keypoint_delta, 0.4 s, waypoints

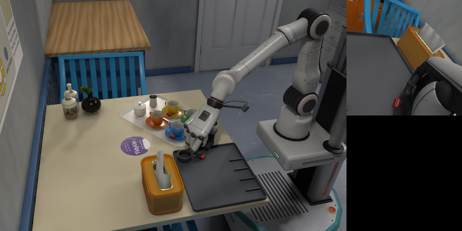R 140 873 1005, -1 100 0, -67 -1 -74, 10, tips 24 44 155, 25 90 157, 9 61 105, -14 57 94, -30 56 84. Base. Camera 1655, 2 57 82, 100 -3 0

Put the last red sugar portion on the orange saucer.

R499523501502500499503500499t500501500i500499500m500501500r500500500l500500499 B500500500
